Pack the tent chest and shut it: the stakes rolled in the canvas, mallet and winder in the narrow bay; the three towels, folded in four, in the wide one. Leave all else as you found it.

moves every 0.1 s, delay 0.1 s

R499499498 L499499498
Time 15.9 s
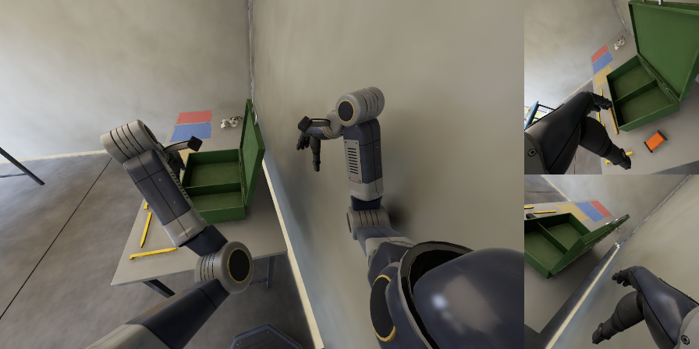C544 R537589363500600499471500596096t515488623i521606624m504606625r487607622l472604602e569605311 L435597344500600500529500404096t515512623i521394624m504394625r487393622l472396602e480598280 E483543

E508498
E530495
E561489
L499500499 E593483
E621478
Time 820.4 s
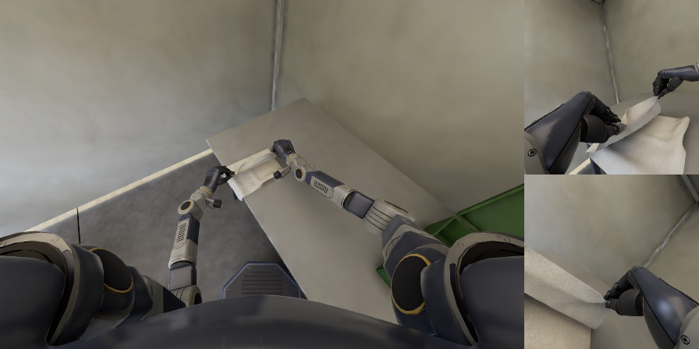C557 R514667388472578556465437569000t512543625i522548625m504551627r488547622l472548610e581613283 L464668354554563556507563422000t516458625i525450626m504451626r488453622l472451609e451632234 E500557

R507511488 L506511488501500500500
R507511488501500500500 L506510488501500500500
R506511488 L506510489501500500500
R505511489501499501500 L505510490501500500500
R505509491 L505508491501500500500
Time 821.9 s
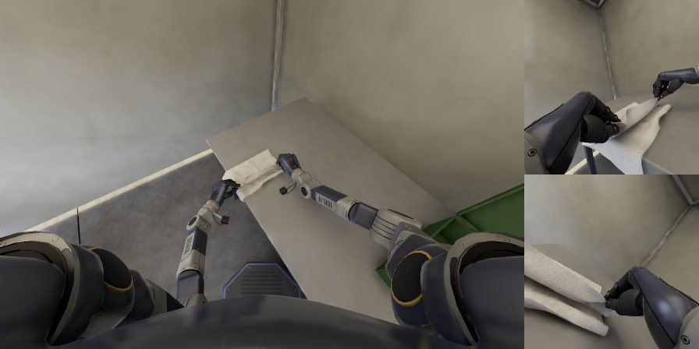C557 R519677379470575559466434567000t512543625i522548625m504551627r488547622l472548610e584615279 L469677346554561557506565424000t516458625i525450626m504451626r488453622l472451609e455631230 E500557

hold
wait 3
R500499499
L500500499
R501501498501500500500 L501501498501500500500
R502503496501500501500 L501502497502500500500
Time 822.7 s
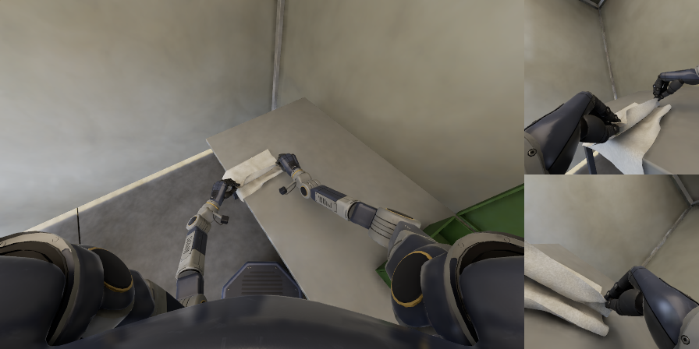C557 R519677379470575559466434567000t512543625i522548625m504551627r488547622l472548610e583615279 L469677346554561558506565425000t516458625i525450626m504451626r488453622l472451609e455631230 E500557

R503504494501500501500 L501503497502500500500
R503505493502500501500 L501504496502500500500
R503506492503500501500 L502505496502500500500
R503506492502500501500 L502505496502500500500
R504505493502500501500 L501505496502500500500
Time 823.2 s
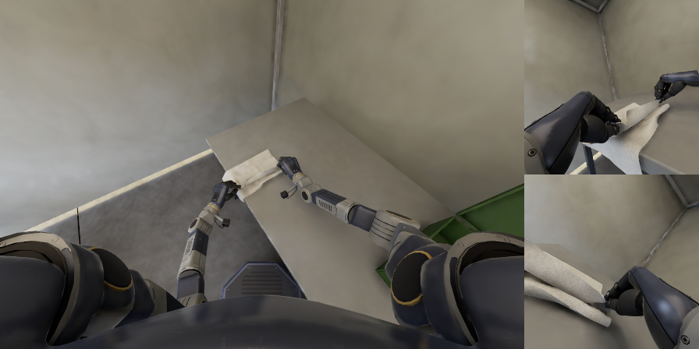C557 R521680376469573561467431565000t512543625i522548625m504551627r488547622l472548610e583616278 L470680345554559560506568427000t516458625i525450626m504451626r488453622l472451609e455632231 E500557

R503505494502500501500 L501504496502500500500
R502504494e499499502 L502503497502500500500
R502503495501500500500e500499503 L501502498
R502501498501500500500e499500502 L500502498501500500500
R500500499 L500500499
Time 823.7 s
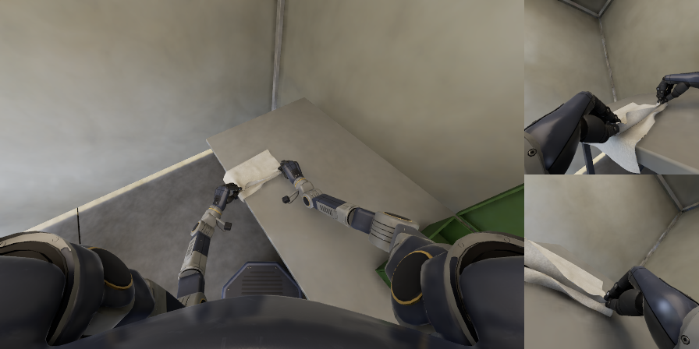C557 R523682374468571563468429563000t512543625i522548625m504551627r488547622l472548610e583616277 L471682343554557562506570429000t516458625i525450626m504451626r488453622l472451609e454632231 E500557

hold
hold
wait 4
R500499500 L499499500
R499498501t504517494i499492497m501494497r500501500l500502500 L499498501t501482493i495511496m501505497r500499500l500499500
R499497501t503504497i499502500m500502498r500508500l499510501 L500498501t500495497i496501498m500496498r500493500l499494500
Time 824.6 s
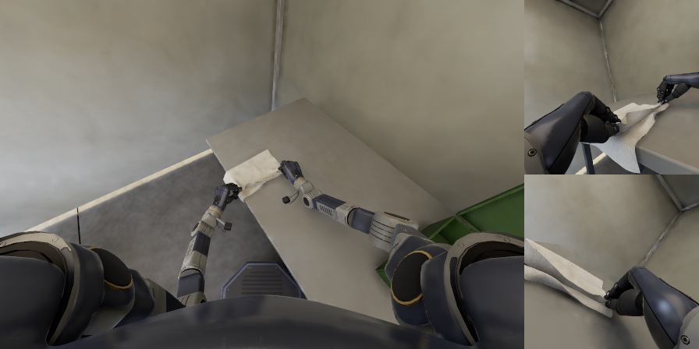C557 R522682374468571563468429563000t512543625i522548625m504551627r488547622l472548610e583616278 L471682344554557562506571429000t516458625i525450626m504451626r488453622l472451609e454632232 E500557

R499496501t503500499i499504501m500501499r500506500l499508501 L500497501t500500499i498498500m500496499r500494500l500495500
R499496501t503490499i499514501m500510499r500513500l500512500 L500497501t500510500i499489500m500487500r500491500l500485501
R499497501t504497500i500510501m500502499r500503500l501502499 L500497501t502503500i499491501m500496500r500497500l501496500
R499497500t504489499i500512497m500509499r500509500l499509499 Lt502511500i498484499m500490500r500492500l500494499
R500496500t501497500i500505499m500502500r500502500l501502499 L500498500t501503500i499496499m500498500r500496500l501499499
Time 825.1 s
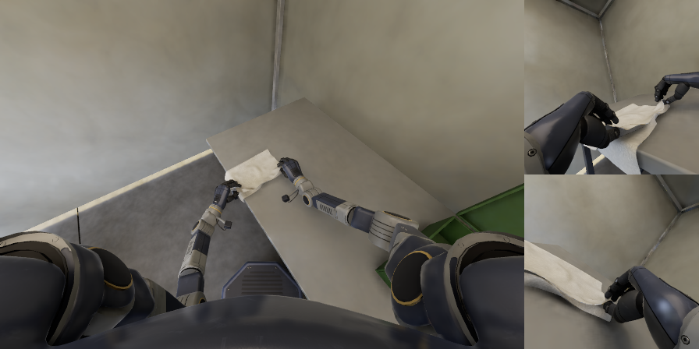C557 R522681375468571563468429563008t515535624i521558625m504558625r488558622l472560610e583616278 L471680345554557562506571429009t515465624i521440626m504441626r488443622l472441609e454632232 E500557

Rt500490500i500510500m500510500r500509500l500510500 L501498499t500509500i500493499m500491500r500491500l500490500
R501497498t499496500i500505501m500505500r500506500l501505500 L502498498t500503500i501499500m500497500r500495500l500494500
R503497495t499493500i500506500m500507500r500508500l500507500 L504499495t500505500i500496500m500495500r500493500l500493500
R506498492i500503500 L506500491m500497500
R508498490t500496500i500503500m500503500r500504500l500504500 L508499488i500498500l500497500
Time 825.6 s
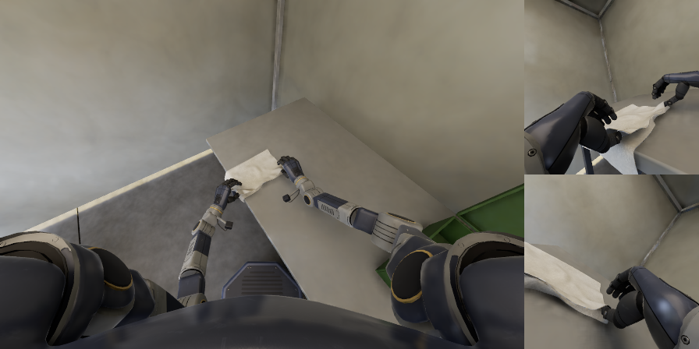C557 R523680374468571563468429563026t515527624i521567625m504568625r488568622l472570609e585616277 L472680344554557562506571429023t515472624i521434625m504434626r488434622l472432609e455632231 E500557

R508498489t500497500i500503500m500503500r500503500 L509499487t500502500i500498500m500498500r500498500l500498500
R508498489m500502500 L509499486
R506496490499500500500t500498500i500502500m500502500r500502500l500502500 L508498487500500500500t500502500i500498500m500498500r500498500l500498500
R505493491498500499500 L508496487499500500500
R505490491497500498500t500498500i500501500m500501500r500501500l500502500 L508495487498500500500t500502500i500498500r500498500l500498500
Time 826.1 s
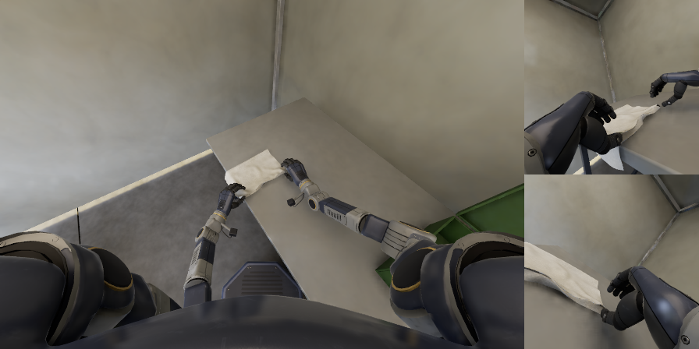C557 R527678368469572562468430564034t515523624i521571625m504571625r487572622l472574609e591616270 L477679336554558562506570429030t515475624i521431625m504430626r487430622l472428609e462629224 E500557

R505490493496500498500 L507494489498500500500
R504491494496500498500 L506495491498500500500
R501494497 L502497495
L500499498
hold
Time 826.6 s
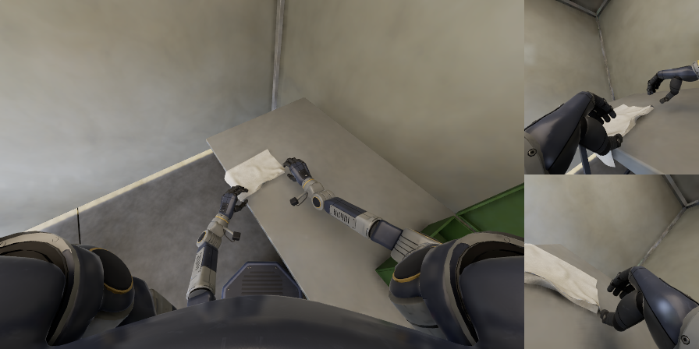C557 R529675366471575559466434567035t515521624i521572625m504572625r487573622l472575609e594615266 L480677333554559560506568427032t515476624i521429625m504430626r487429622l472427609e465627221 E500557

hold
R500493497499500499500i500501500m500501500r500501500l500501500 L501492498498500502500t500501500i500499500m500499500r500499500l500499500
R500487495497500499500 L502486496497499504500
R500489496498500499500 L502489496498499503500
Le495500496
